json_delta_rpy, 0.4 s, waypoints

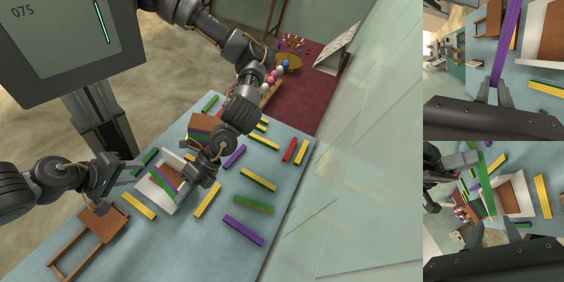R 373 -48 220, 0 71 -71, 0 -71 -71, 42. L 507 9 179, 0 -71 -71, 0 71 -71, 17. Base. Camera 708 -108 741, -41 45 -79, 69 72 5

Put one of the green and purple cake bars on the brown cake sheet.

{"right": {"position": {"x": 0.0, "y": 40.2, "z": -39.6}, "rotation": {"roll": -0.4, "pitch": 0.0, "yaw": -0.5}}, "left": {"position": {"x": 0.1, "y": -0.1, "z": -0.4}, "rotation": {"roll": -0.3, "pitch": 0.2, "yaw": 0.0}, "grip": 0.14}}
